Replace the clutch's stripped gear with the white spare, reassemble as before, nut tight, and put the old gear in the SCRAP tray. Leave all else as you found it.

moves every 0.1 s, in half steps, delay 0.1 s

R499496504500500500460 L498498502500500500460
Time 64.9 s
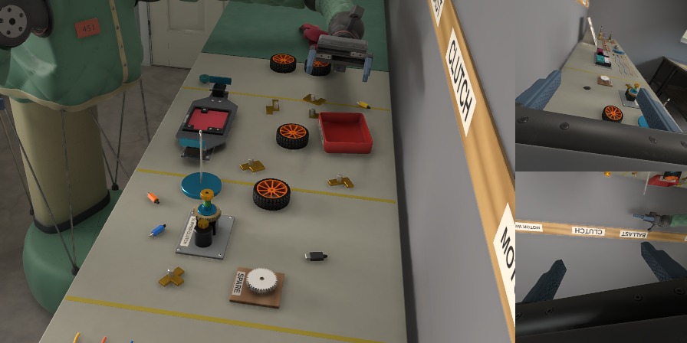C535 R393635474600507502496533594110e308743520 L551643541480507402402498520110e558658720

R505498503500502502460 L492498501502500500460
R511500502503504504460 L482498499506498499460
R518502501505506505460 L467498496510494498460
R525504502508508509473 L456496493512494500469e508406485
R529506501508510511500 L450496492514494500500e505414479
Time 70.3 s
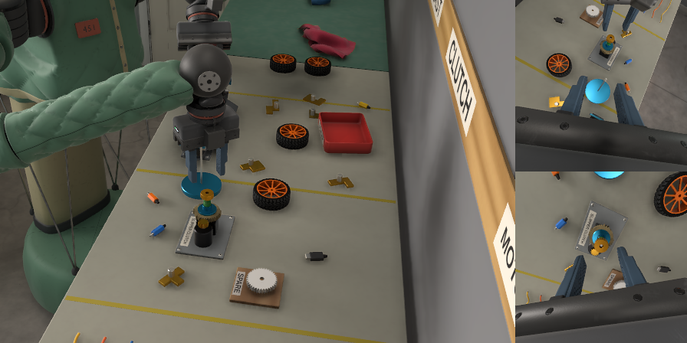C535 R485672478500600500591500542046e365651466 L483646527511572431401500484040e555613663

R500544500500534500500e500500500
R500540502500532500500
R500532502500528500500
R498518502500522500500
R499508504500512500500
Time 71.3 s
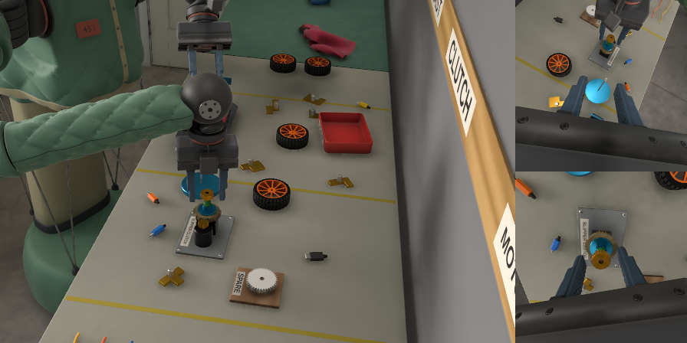C535 R485682478499600500599501514046e362653466 L483646527511572431401500484040e555613663

R499496504500500500460
R501496504500500500460
R500496502500500500471
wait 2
R498496502500496500500
R498496502500480500500
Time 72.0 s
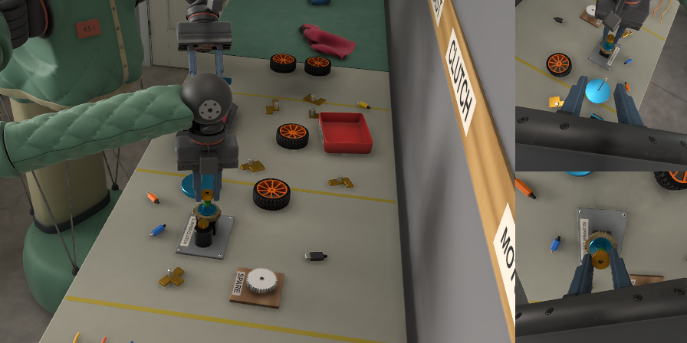C535 R485682478500600500599500514024e362653466 L483646527511572431401500484040e555613663

R498496502500456500500
R498496502500428500500
R498496502500406500500
R498496502500392500500
R498496502500386500500
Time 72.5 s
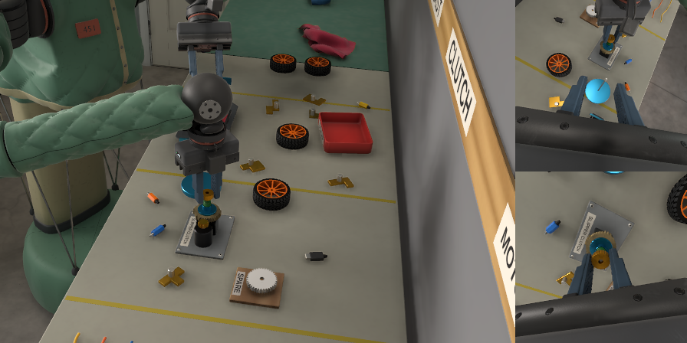C535 R485682478500600500576500565024e362653466 L483646527511572431401500484040e555613663

R498496502500384500500e508498501
R498496502500384500500
R498496500500382500500
R498496500500384500500
R498496500500384500500
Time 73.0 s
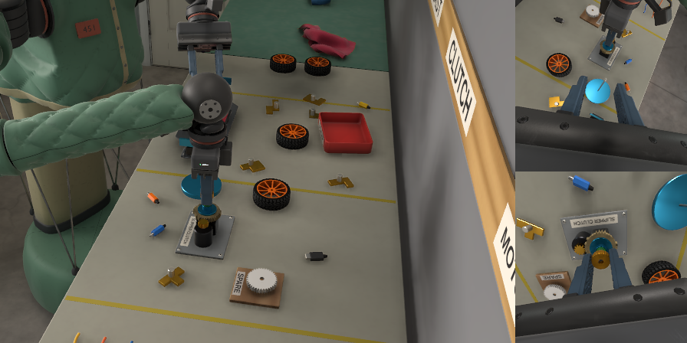C535 R485682478500600500483500599024e362652466 L483646527511572431401500484040e555613663

R498496500500382500500e508498501
R498496500500382500500
R498496498500382500500
R498496498500384500500
R498494498500384500500
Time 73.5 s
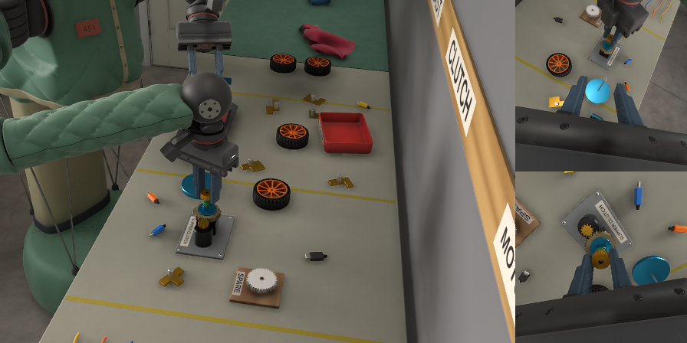C535 R485682479500600500406500535024e362651466 L483646527511572431401500484040e555613663

R498494498500382500500e510494500
R500494498500386500500
R500492498500382500500
R500492498500384500500
R500492498500388500500
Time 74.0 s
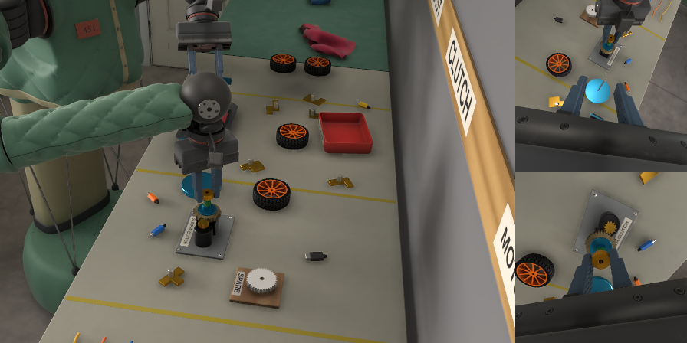C535 R485682478500600500422500437024e361650466 L483646527511572431401500484040e555613663

R500490498498396500500
R500490500498416500500
R500490500498440500500
R500488500498466500500
hold
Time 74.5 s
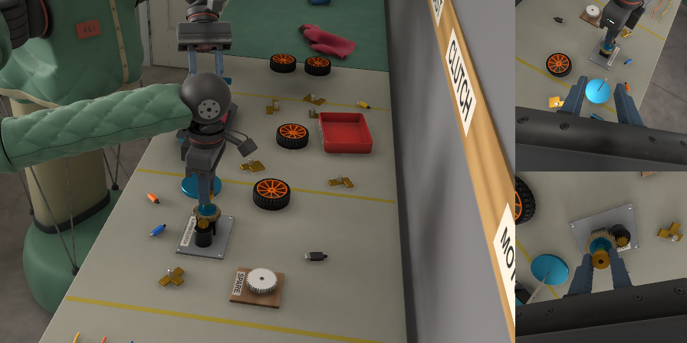C535 R485682478500600500486500401024e361650466 L483646527511572431401500484040e555613663

R500488500498498500500
hold
R499496504500500500500
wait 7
R498496502500504500510
R500494502498520500509
